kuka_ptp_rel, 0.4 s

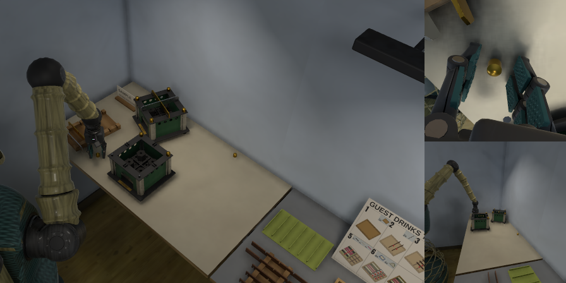R joints 139 -8 -4 112 18 -28 -17, 690 -201 806, 0 0 -100, 7 -100 0, 45. Torso joints 535. Base. Camera -675 -595 2332, 69 -7 -72, -2 -100 8

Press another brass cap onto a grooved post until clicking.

PTP_REL {A1 -0.31, A2 0.10, A3 -0.01, A4 -0.15, A5 -0.03, A6 0.06, A7 -0.02}
GRIP(5.4)
